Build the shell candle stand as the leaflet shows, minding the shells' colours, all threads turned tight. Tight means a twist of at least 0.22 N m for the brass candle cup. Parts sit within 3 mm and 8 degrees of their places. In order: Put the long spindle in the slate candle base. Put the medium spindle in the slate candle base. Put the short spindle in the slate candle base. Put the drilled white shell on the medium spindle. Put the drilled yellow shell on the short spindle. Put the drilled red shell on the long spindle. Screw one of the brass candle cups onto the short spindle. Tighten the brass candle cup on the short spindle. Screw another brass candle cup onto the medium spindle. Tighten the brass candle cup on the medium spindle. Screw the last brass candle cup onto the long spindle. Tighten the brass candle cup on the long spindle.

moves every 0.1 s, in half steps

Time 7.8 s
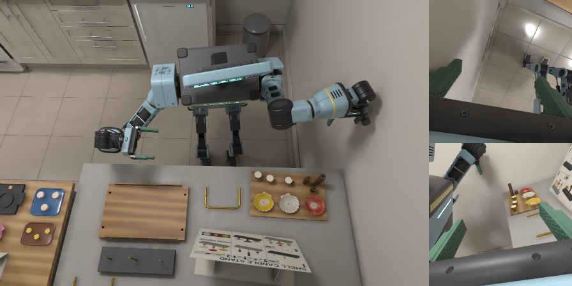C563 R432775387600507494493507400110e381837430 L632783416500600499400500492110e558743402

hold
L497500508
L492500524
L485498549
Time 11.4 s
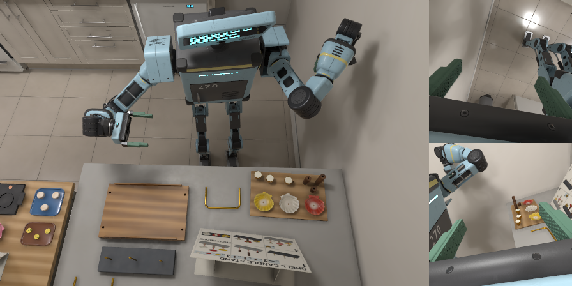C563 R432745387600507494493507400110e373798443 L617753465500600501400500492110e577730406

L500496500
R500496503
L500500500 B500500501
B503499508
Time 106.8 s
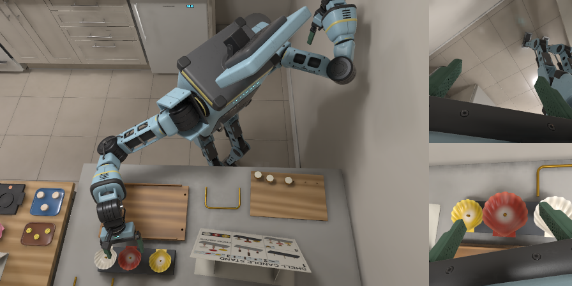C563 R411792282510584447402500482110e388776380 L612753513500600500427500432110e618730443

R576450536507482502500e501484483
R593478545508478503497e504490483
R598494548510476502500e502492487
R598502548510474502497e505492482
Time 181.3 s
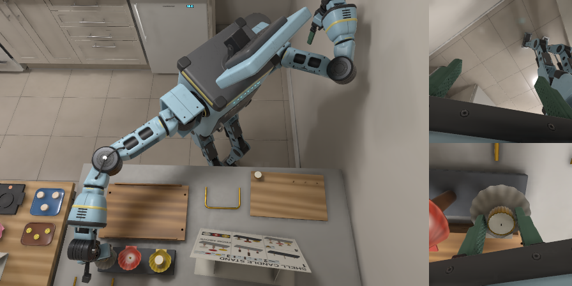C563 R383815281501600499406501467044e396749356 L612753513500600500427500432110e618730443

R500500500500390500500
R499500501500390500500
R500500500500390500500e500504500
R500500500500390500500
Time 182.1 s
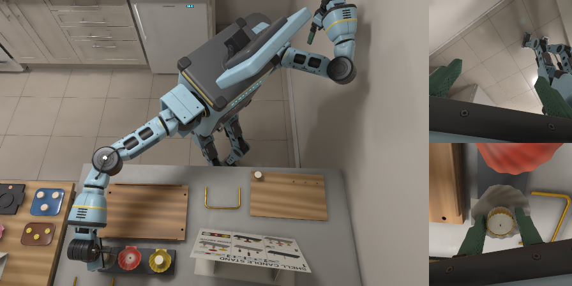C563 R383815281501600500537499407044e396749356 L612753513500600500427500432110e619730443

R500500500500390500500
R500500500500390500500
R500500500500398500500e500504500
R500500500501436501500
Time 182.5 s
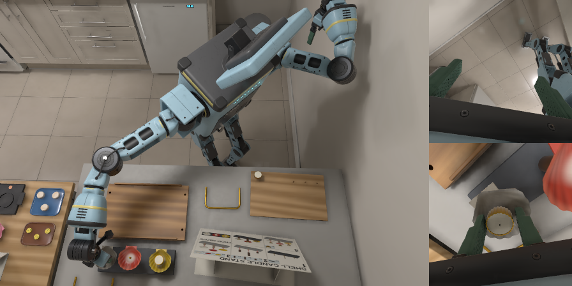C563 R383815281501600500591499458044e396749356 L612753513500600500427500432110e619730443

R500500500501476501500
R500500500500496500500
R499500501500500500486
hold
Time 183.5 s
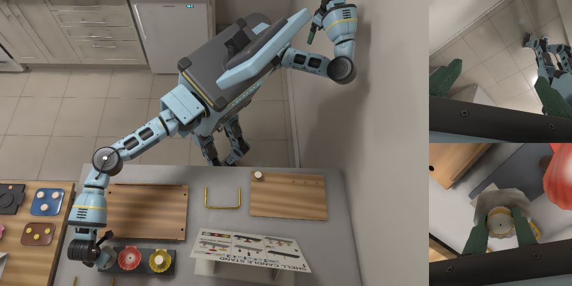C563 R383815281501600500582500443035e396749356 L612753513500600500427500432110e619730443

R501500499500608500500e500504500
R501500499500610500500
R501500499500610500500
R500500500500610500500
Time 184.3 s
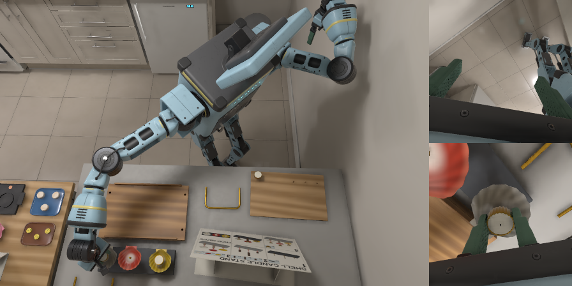C563 R383815281501600500439501421035e396749356 L612753513500600500427500432110e619730443

R501500499500610500500
R500500500500610500500
R500500500500610500500
R501500501500610500500e497500503
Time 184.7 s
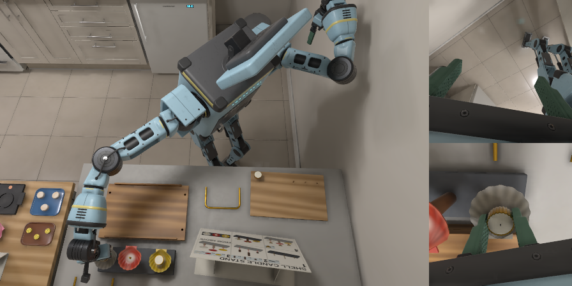C563 R383815281501600499401501490035e396748356 L612753513500600500427500432110e619730443

R503500500500610500500
R503500500500610500500
R503500500500608500500
R501500501500608500500e499502499
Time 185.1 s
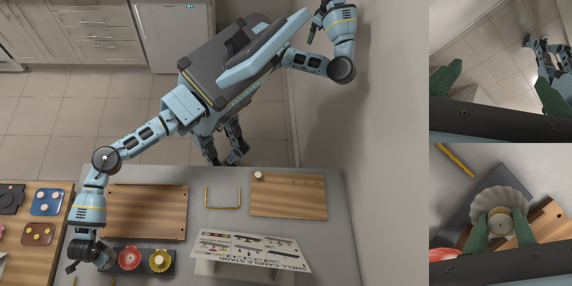C563 R383815281501600499424501565035e396748356 L612753513500600500427500432110e619730443

R501500501500610500500
R503500500500610500500
R503500500500610500500
R503500500500610500500e499504499
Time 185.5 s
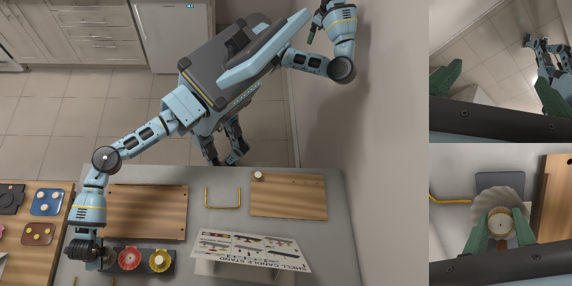C563 R383815281501600499496501600035e396747356 L612753513500600500427500432110e619730443

R503500500500610500500
R503500500500608500500
R503500500500610500500
R501500499500608500500
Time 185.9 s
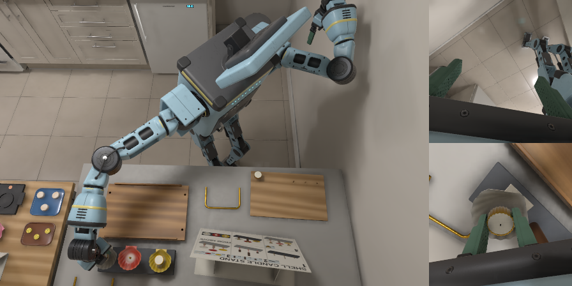C563 R383815281500600499569500572035e396747356 L612753513500600500427500432110e618730443

R501500499500608500500
R501500499500602500510e501504499
R501500499500566500509
hold
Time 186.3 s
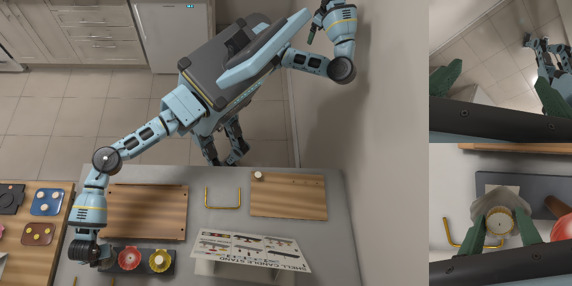C563 R383815281500600500598500522044e397748356 L612753513500600500427500432110e619730443

hold
R499500501500492500500
R499500501500456500500
R500500500500416500500
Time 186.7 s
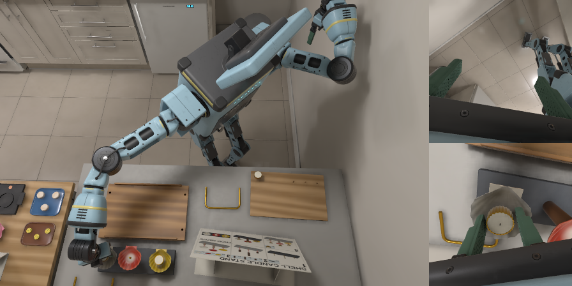C563 R383815281500600500591500542044e397747356 L612753513500600500427500432110e619730443

R500500500500394500500
R500500500500390500500
R500500500500390500500e499504501
R500500500500390500500
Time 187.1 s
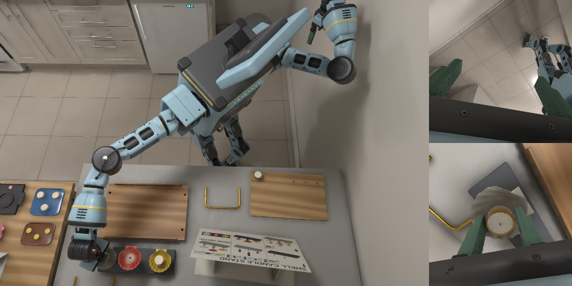C563 R383815281501600499532500595044e396747356 L612753513500600500427500432110e619730443

R500500500500390500500
R500500500500390500500
R500500500500390500500e499506501
R500500500500390500500
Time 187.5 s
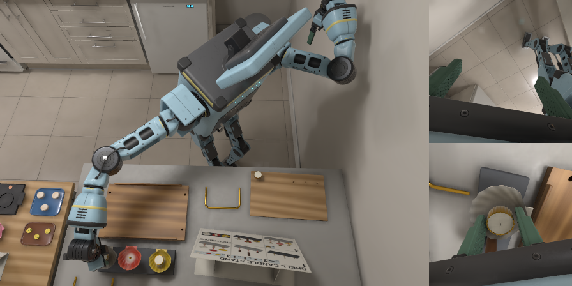C563 R383815281501600499453501588044e396748356 L612753513500600500427500432110e619730443

R501500499500390500500
R500500500500390500500
R500500500500392500500
R500500500500392500500e498508504
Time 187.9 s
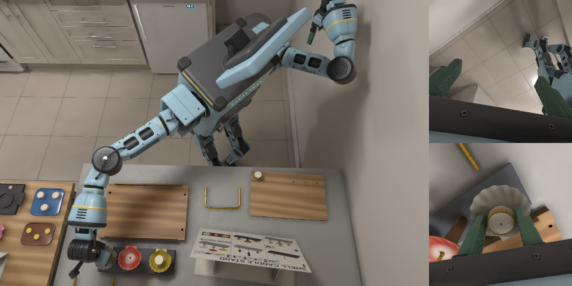C563 R383815281501600500404501527044e396748356 L612753513500600500427500432110e619730443

R500500500500390500500
R500500500499390499500
R499502501500390500500
R500500500500390500500
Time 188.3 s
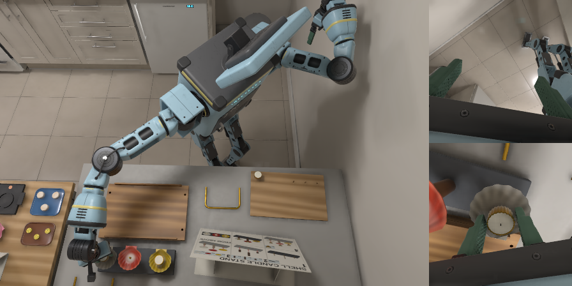C563 R383815281501600500410501457044e396749356 L612753513500600500427500432110e618730443

R501500499500392500500
R500500500500390500500
R500500500500390500500e500504500
R500500500500390500500
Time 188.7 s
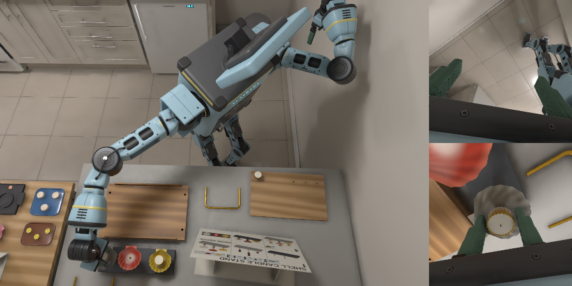C563 R383815281501600500478500402044e396749356 L612753513500600500427500432110e619730443

R500500500500390500500
R499498501500392500500
R500500500500390500500e499506499
R500500500501392499500
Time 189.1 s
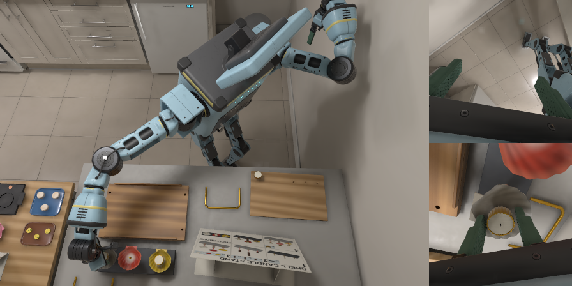C563 R383815281501600500547500412044e396749356 L612753513500600500427500432110e619730443

R500500500501390499500
R500500500500398500500
R500500500500436500500
R500500500500476500500
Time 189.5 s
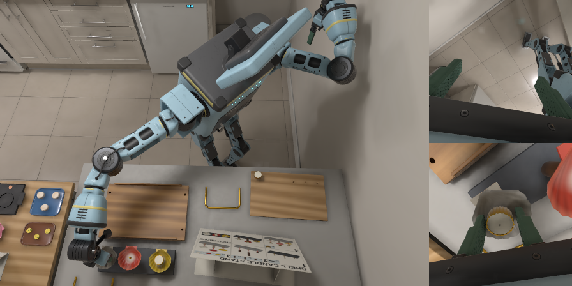C563 R383815281501600500592499461044e396749356 L612753513500600500427500432110e619730443

R500500500500496500500
R500500500500500500486
hold
hold
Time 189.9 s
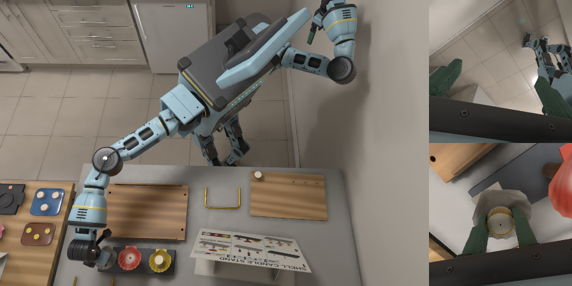C563 R383815281501600500593499462035e396749356 L612753513500600500427500432110e619730443

hold
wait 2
R501500499500546500500
R501500499500592500500e500504503
R501500499500610500500
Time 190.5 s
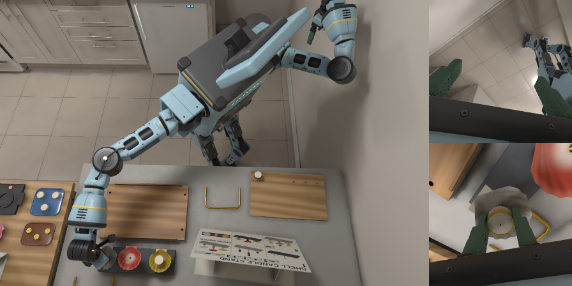C563 R383815281501600500568499427035e396749356 L612753513500600500427500432110e619730443

R500500500500610500500
R500500500500612500500
R500500500500614500500
R501500499500612500500e499506501
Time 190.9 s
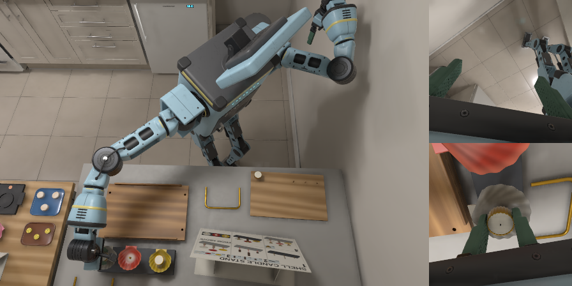C563 R383815281501600500492500400035e396749356 L612753513500600500427500432110e619730443

R501500499500610500500
R501500499500612500500
R500500500500612500500
R500500500500612500500
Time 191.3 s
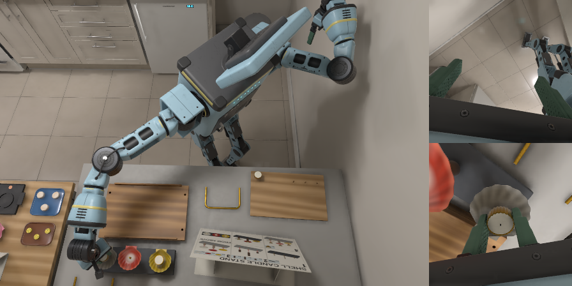C563 R383815281501600499422501438035e396749356 L612753513500600500427500432110e618730443

R500500500500612500500
R501500499500612500500e500502500
R503500500500610500500
R503500500500612500500
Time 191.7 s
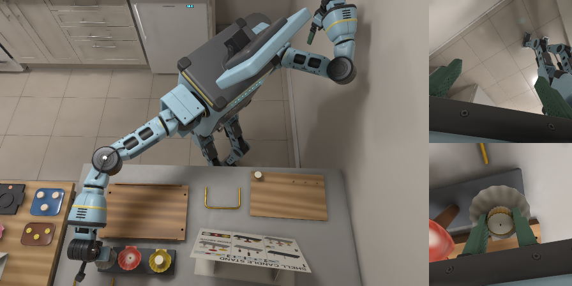C563 R383815281501600499401501515035e396749356 L612753513500600500427500432110e619730443

R501500501500612500500
R501500501500612500500
R503500500500614500500e499506501
R501500499500614500500
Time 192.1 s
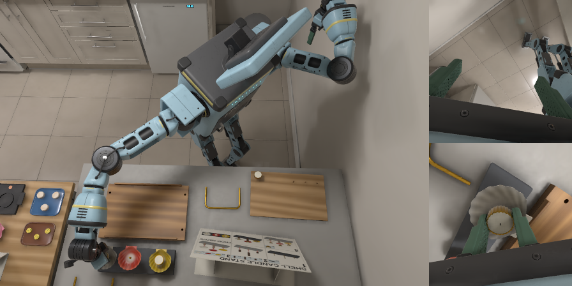C563 R383815281500600499443501582036e396748357 L612753513500600500427500432110e619730443

R501500499499614499500
R500500500500616500500
R500500500500608500500
R499500499499570499500
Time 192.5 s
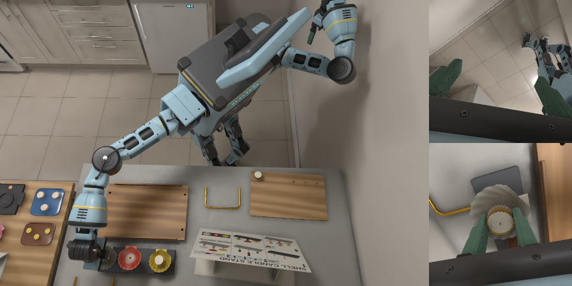C563 R383815281500600500516500599036e396748356 L612753513500600500427500432110e619730443

R499500499500528500500
R500500500
hold
R500500500499504499504
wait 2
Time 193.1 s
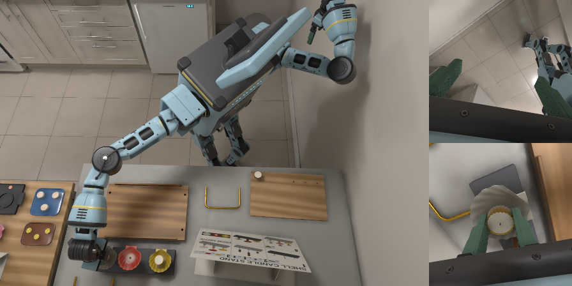C563 R383815281500600500520500598035e396747356 L612753513500600500427500432110e619730443

R500500500500502500510
R500500500500502500506
hold
hold
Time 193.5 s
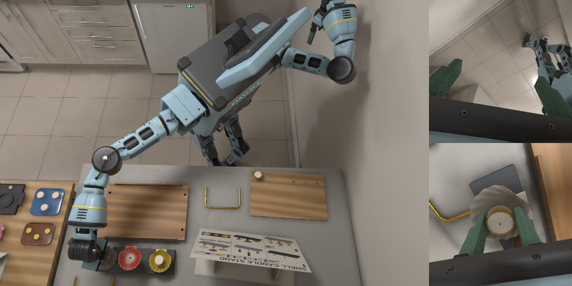C563 R383815281500600500521500598041e396747356 L612753513500600500427500432110e619730443

R500500500500502500517
hold
hold
hold
R500498500
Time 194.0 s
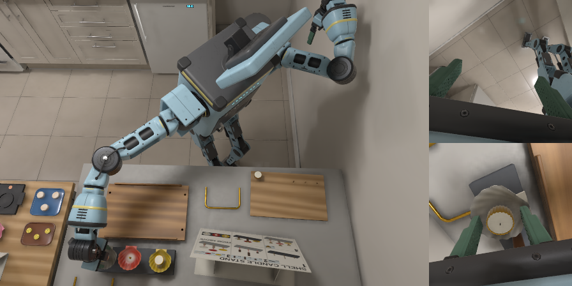C563 R383815281500600500522500598058e396747356 L612753513500600500427500432110e619730443

R500484500
R501464501500498500500
R512440508500490500500
R529426517500482500500e482490528
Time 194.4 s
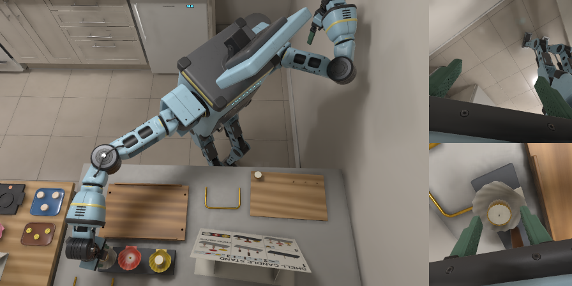C563 R384808282500600500519500598058e395746358 L612753513500600500427500432110e619730443

R554442532500478500500
R579468544500476500500
R593488554500474500500
R595496554501476499500e481494536
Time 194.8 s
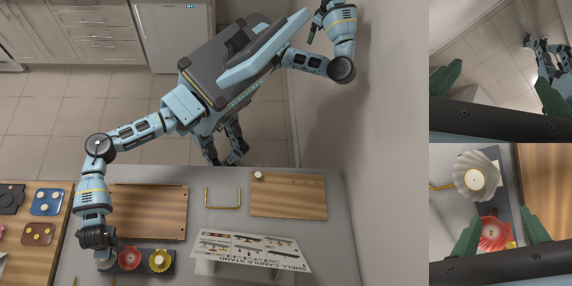C563 R399799290499600499502501600058e390742367 L612753513500600500427500432110e619730443

R595500554501476499500e486498529
R594502552501476499500e489500524
R594504555501476499500
R595502554501476499500
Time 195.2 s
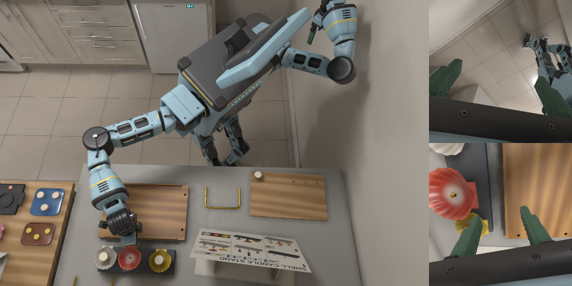C563 R416799300499600499486501599058e387742373 L612753513500600500427500432110e619730443

R595502554501476499500
R595502554501478499500e503504492
R595502554501478499500e506510483
R595500554501476499500
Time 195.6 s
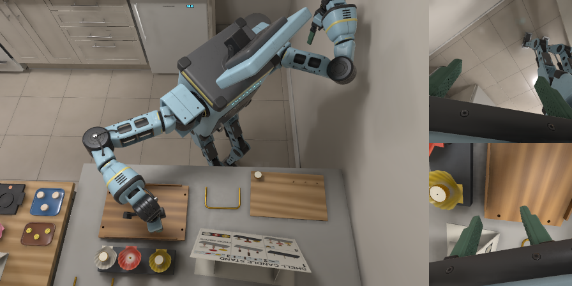C563 R439799313499600498467501594058e388742371 L612753513500600500427500432110e619730443

R594500552501476499500
R595502554501476499500
R594502552501478499500
R595500551501476499500
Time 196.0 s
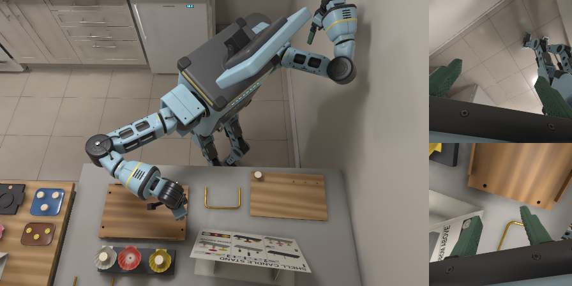C563 R459799324499600498451501587058e392743363 L612753513500600500427500432110e619730443

R597498541501476499500
R602498529501476499500
R604498524501476499500
R604498527500478500500
